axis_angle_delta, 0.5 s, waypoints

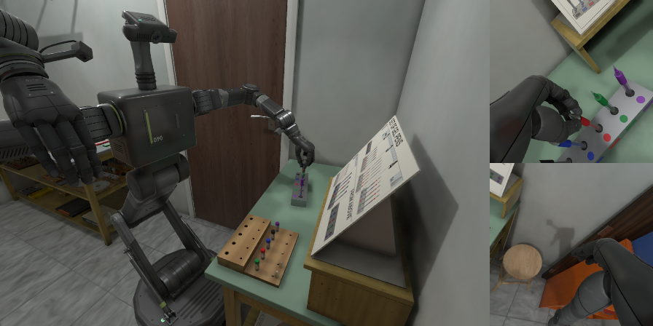R 369 -361 437, 0 0 -100, 100 0 0, 96, tips 15 -12 123, 21 106 124, 4 106 125, -13 107 122, -28 104 102. L 433 436 141, 3 1 -100, -100 -5 -3, 1, tips 16 -39 124, 25 -56 126, 6 -54 125, -10 -42 57, -22 -41 52. Base. Camera 797 -464 589, -56 72 -42, 79 61 -2

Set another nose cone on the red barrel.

right position: 0.0 0.0 0.0
left position: 0.0 0.0 0.0; rotation: -0.49 -0.87 0.00 0.2; gripper: 1.2; thumb: -0.1 0.7 0.0; index: -0.1 -0.6 0.0; middle: 0.1 -0.8 0.1; ring: 0.0 0.2 0.7; little: 0.1 0.1 0.6
base: 0.0 0.0 0.0
